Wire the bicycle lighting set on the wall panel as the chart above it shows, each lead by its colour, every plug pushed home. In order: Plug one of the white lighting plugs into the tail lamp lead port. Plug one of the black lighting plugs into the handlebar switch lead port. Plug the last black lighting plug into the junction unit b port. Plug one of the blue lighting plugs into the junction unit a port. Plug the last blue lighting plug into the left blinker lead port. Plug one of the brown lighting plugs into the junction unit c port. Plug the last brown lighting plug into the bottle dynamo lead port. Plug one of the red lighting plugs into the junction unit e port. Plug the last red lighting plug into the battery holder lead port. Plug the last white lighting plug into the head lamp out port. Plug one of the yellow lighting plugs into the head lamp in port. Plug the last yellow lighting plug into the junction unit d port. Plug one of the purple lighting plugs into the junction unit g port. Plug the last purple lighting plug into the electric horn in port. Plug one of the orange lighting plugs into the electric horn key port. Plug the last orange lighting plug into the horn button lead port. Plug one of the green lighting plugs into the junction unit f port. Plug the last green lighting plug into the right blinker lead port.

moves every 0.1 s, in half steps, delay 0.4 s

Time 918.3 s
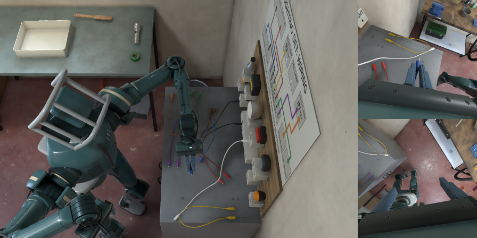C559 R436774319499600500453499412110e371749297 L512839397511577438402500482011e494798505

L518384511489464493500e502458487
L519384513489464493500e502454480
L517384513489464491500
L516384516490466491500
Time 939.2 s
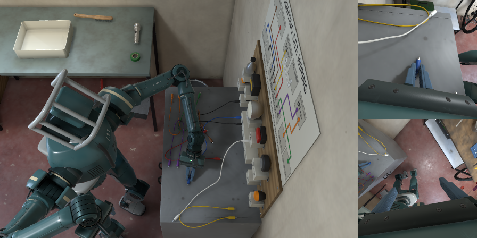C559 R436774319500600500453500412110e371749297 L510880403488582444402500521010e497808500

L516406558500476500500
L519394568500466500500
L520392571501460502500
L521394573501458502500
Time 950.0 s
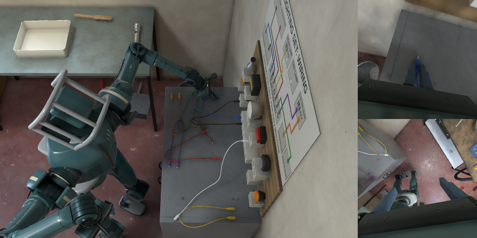C559 R436774319500600500453500412110e371749297 L545880522557582500500500400012e445806533

hold
hold
hold
L500502500500500500510
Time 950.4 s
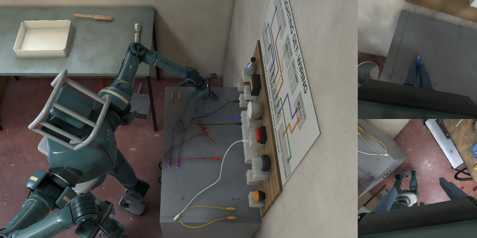C559 R436774319500600500453500412110e371749297 L545880522557582500500500400011e445806533

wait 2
L500500500
L502500499
L508500499
L513502500
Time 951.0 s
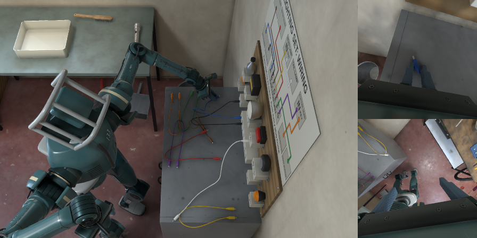C559 R436774319500600500453500412110e371749297 L545880522557582500500500400021e445806533

L513504500
L508504499
hold
hold
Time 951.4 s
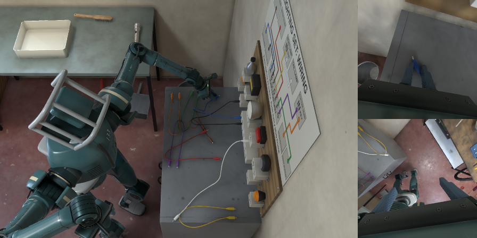C559 R436774319500600500453500412110e371749297 L546880522557582500500500400021e447805533

L502504499500500500479
hold
hold
hold
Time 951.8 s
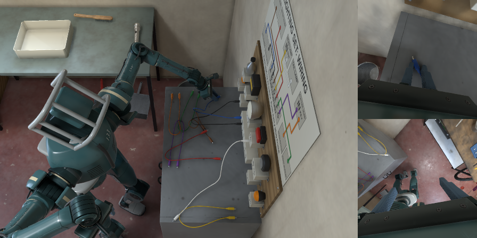C559 R436774319500600500453500412110e371749297 L547880522557582500500500400021e448805532

hold
hold
L500502500
hold
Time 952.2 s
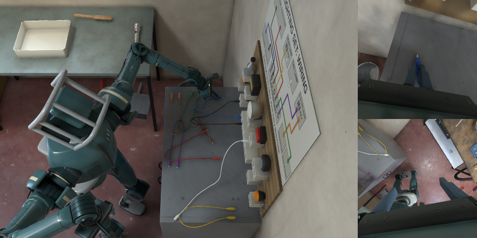C559 R436774319500600500453500412110e371749297 L547880522557582501500501400011e448805532

hold
hold
L500500500
hold
hold
hold
L500500500500500500516
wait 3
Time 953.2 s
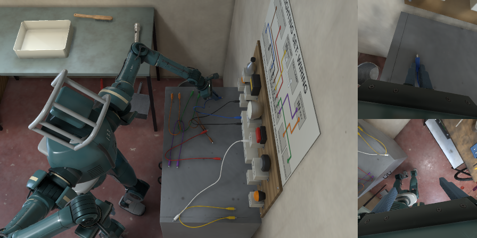C559 R436774319500600500453500412110e371749297 L547880522557582500500500400011e448805532

L500498500
L500486500
L498474501
L496466499
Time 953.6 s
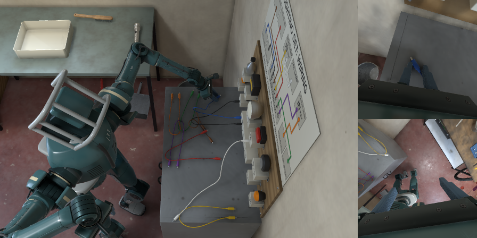C559 R436774319500600500453500412110e371749297 L547880522557582500500500400027e448805532

L496466499
L498476501
L498488501
hold
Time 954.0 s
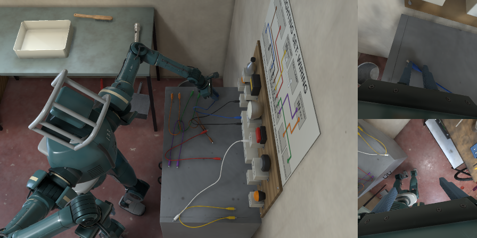C559 R436774319499600500453500412110e371749297 L547876522557582500500500400027e445805533

L500498500
hold
hold
L499494496500488500500
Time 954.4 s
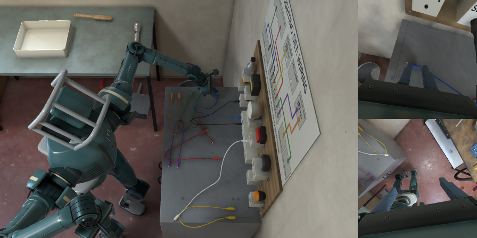C559 R436774319499600500453500412110e371749297 L546872522557582500500500400027e444805533

L498488494501476502500
L497482491499462503500
L497478491498450501500e516504497
L495476491500444500500e521510495
L493480492500442500500
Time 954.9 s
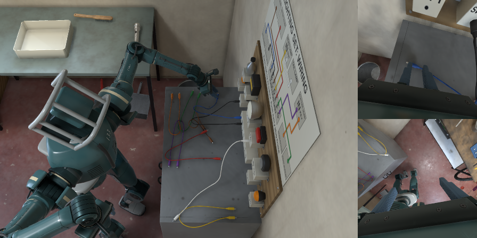C559 R436774319499600500453500412110e371749297 L546871522557582504506500400027e444805533

L492484490500440500500
L493492492500440500500
L497500497500442500500
L503510508499448503500
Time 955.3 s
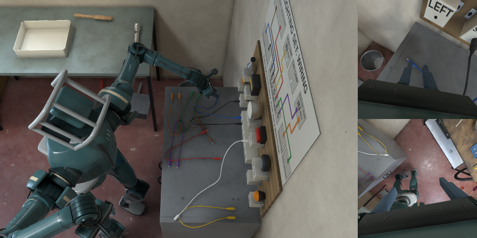C559 R436774319500600500453500412110e371749297 L545867520553582521536500407027e447806533

L512524521499462503500
L519532530500478500500
L517526526500490500500
L511514515500496500500
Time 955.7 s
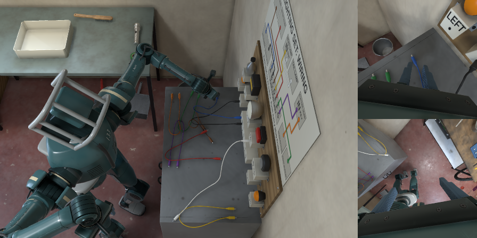C559 R436774319500600500453500412110e371749297 L544865519538582543575500433027e460803529

hold
hold
hold
L501520502500492500503
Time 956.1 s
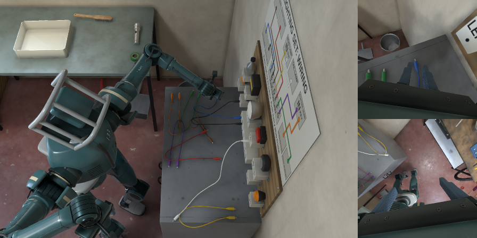C559 R436774319500600500453500412110e371749297 L547870524531582548584500445027e465802527

L503538501498486501500
L503542501498490501500
L500536500
L498526501
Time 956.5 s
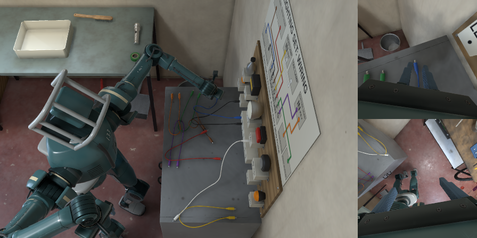C559 R436774319500600500453500412110e371749297 L547870524531582549584500446027e467802526

L497518499
hold
hold
L500508500499500503470
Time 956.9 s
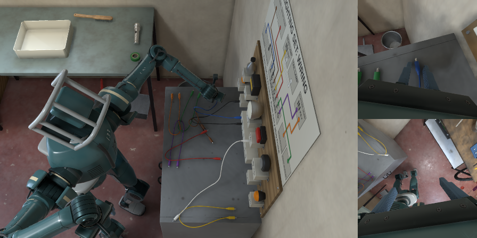C559 R436774319500600500453500412110e371749297 L548878524528582550587500451030e471802524

hold
hold
hold
hold
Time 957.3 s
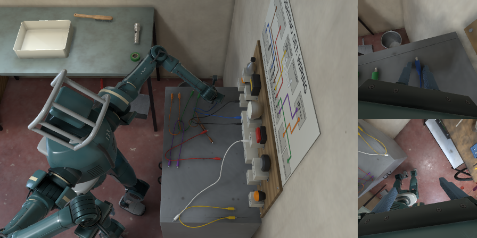C559 R436774319500600500453500412110e371749297 L547879524528582551587500451030e471802524

hold
hold
hold
hold
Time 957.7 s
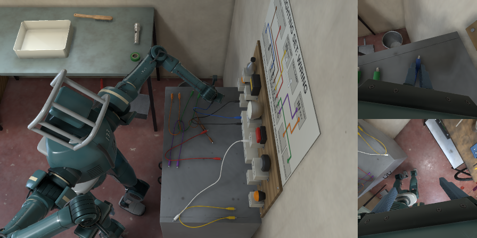C559 R436774319500600500453500412110e371749297 L547879525527582551588501452011e471802524

L501500502499494498500
L499494504499486498500
L497492510500478500500
L494492513500472500500
L493498515500468500500
L493502515500466500500
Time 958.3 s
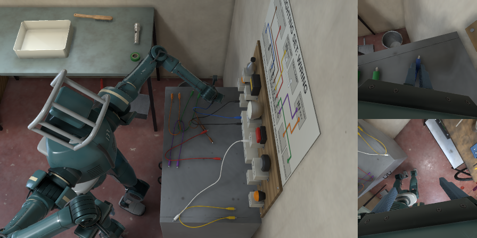C559 R436774319500600500453500412110e371749297 L547879525527582551588501453010e471802524

L494504513501470502500
L492504509501476502500
L496504506500486500500
L499504503500494500510
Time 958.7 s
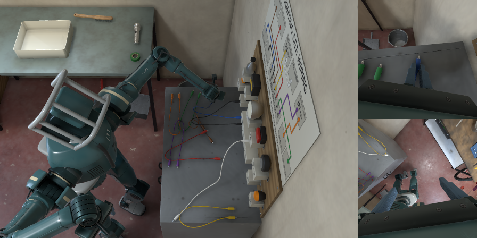C559 R436774319500600500453500412110e371749297 L546878527517582555596500471010e474801522

L500504500500498500509
L500502500500500500500
hold
L500502500
